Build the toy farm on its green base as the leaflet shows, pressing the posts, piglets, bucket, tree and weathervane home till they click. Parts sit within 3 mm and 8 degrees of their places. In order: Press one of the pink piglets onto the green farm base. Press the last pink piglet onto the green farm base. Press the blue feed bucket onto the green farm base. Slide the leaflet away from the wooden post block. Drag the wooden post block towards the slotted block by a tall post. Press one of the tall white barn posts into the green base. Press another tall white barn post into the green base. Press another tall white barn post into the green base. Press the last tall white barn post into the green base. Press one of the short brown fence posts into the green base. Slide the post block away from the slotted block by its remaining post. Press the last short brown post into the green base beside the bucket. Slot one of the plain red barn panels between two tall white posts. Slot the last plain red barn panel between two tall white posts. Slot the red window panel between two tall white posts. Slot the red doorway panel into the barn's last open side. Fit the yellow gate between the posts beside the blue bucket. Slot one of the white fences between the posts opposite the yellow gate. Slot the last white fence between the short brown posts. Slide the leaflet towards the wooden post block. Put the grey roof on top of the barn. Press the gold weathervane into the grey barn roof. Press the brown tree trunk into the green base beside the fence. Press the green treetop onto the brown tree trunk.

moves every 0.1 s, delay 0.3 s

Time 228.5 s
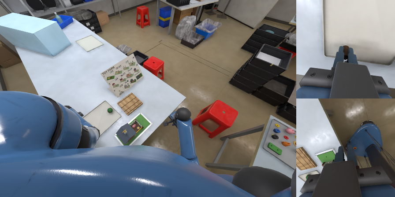C558 R549682309499599512554510416012e559654228 L361718326499600500573501432014e425646279

L559488502
L559488502499501499500
L559489501
L559489501500501499500
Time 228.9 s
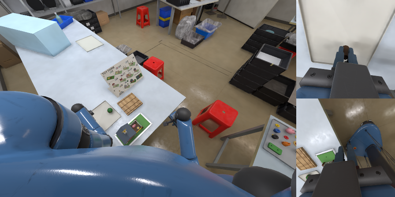C558 R549682309499599512554510416012e559654228 L386712326499600500572501431014e442652269

L559489502
L560490502
L559491502
L559491502500501499500
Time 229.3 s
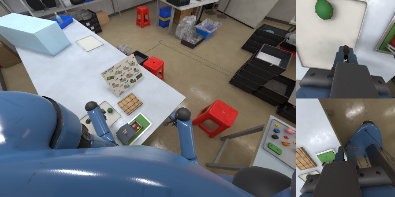C558 R549682309499599512554510416012e559654228 L412707327499600500571500430014e453654259

L560492502
L560494501
L559501502500501499500
L558510502
